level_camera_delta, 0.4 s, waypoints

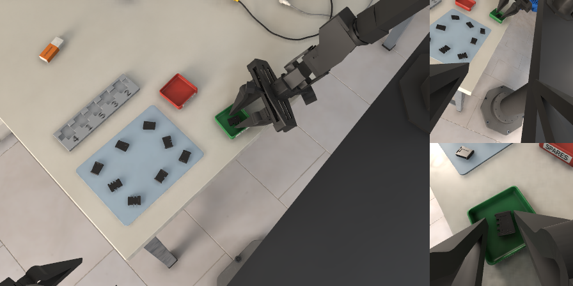R 41 807 359, -67 71 -23, -35 -2 94, 28. L -178 636 34, 52 58 63, 82 -13 -56, 66. Camera 1625, -1 94 35, 100 1 0

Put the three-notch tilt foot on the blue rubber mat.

R499502499500499500477 L500500500500500500500
